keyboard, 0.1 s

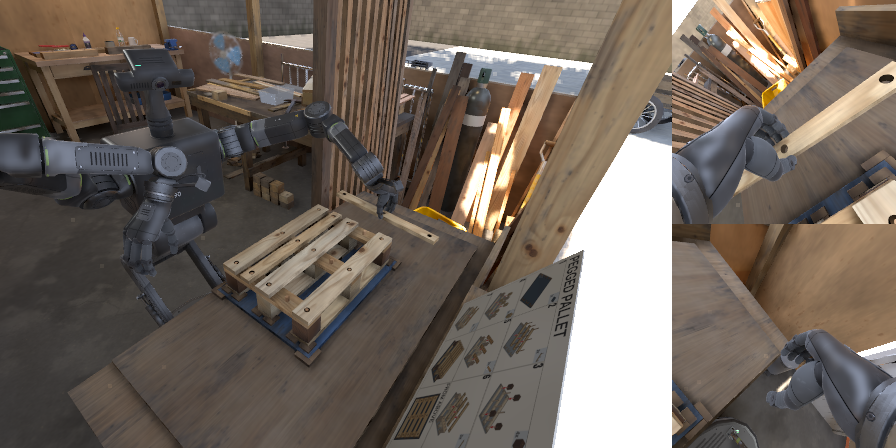R -374 515 557, 0 100 0, -27 0 -96, 62, tips 15 8 125, 21 85 126, 4 85 126, -12 85 122, -27 88 109. L 196 591 910, 1 100 0, -70 1 -71, 28, tips 16 -26 124, 21 -70 125, 4 -70 125, -13 -69 122, -28 -68 109. Base. Camera 726, 3 58 82, 100 -5 0

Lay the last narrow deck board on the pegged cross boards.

L> a9 r7 s12 e4 x15
